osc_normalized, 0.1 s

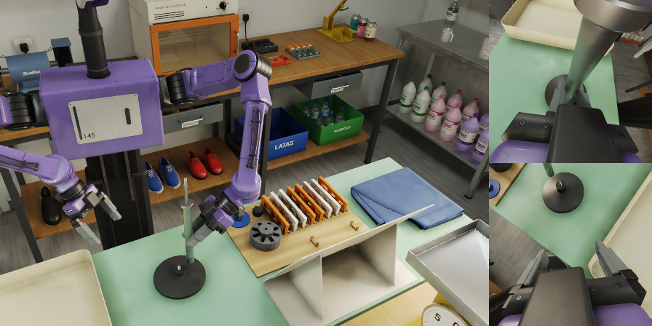R 391 -61 130, 35 44 -83, 78 -62 -1, 94. L 521 151 150, 10 -79 -60, -99 -13 0, 21. Base. Camera 1311 -13 1006, -74 29 -60, 34 94 3

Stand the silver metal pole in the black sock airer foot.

[0.000, 0.000, 0.000, 0.000, 0.000, 0.000, -1.00, 0.004, -0.040, 0.000, 0.000, 0.000, 0.000, 1.00, 0.000, 0.000, 0.000]
